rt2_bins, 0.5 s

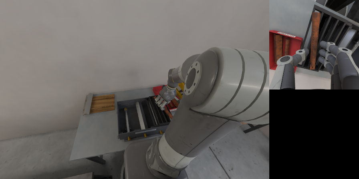R 387 -161 194, -1 3 -100, -29 96 3, 34, tips 0 -30 176, 30 27 179, 0 28 179, -30 27 178. Base. Camera 19 143 788, 68 -12 -72, -18 -98 0

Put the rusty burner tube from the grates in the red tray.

0 128 128 108 128 128 125 209 128 132 128 128 124 128 128 124 128 128 124 128 128 128 128
